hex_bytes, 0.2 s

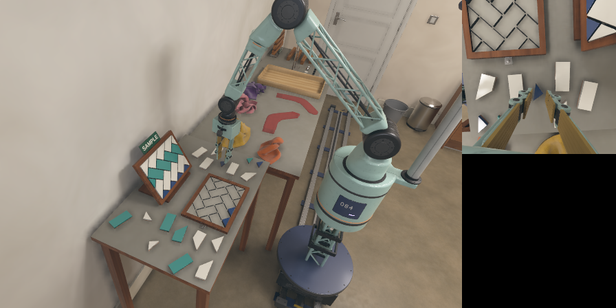R 59 1032 1186, 0 100 0, -83 0 55, 38. Base. Camera 1084, 6 65 76, 100 -10 0

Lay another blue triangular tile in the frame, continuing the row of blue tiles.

7FD80388C7FA7F581EC91800800800
